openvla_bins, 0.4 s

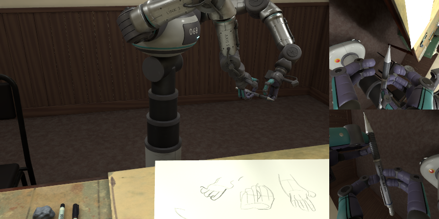R 295 -49 1031, 56 61 56, -67 73 -12, 6, tips 0 -11 84, 8 4 86, -8 7 83. L 329 -36 1000, -52 84 -15, -48 -43 -77, 24, tips 0 18 84, 8 -17 85, -8 -17 85. Camera 484, 0 -91 -41

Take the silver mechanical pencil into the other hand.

128 128 129 128 128 128 0 128 128 128 128 128 128 128 128 128 126 130 127 129 129 129 74 128 128 128 128 128 128 128 128 128
